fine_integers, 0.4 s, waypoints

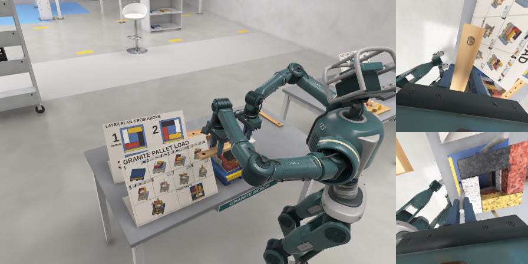R 428 53 252, 1 -1 -100, 89 -46 1, 11. L 479 284 299, 1 1 -100, 90 -44 0, 35. Base. Camera 91 1178 1034, 39 -73 -56, -86 -50 5
42831,5312,25169,26729,16269,107,1102,47905,28379,29925,-26665,-16532,-135,3517,0,0,0

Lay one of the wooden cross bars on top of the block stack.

42709,5378,24297,26655,16225,86,0,47899,28362,29971,-26770,-16392,-119,0,-12,23,2
